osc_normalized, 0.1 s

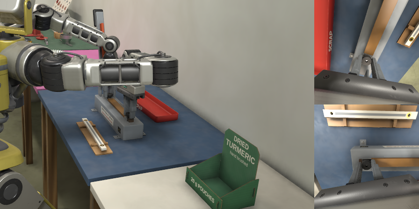R 386 -218 87, 0 0 -100, 27 96 0, 27. L 493 -20 86, 0 0 -100, -93 36 0, 27. Base. Camera -693 -1089 640, 77 54 -35, 59 -80 8

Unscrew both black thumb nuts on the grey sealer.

[0.000, 0.000, 0.000, 0.000, 0.001, 0.280, 0.57, 0.000, 0.000, 0.000, 0.000, 0.000, 0.280, 0.57, 0.000, 0.000, 0.000]
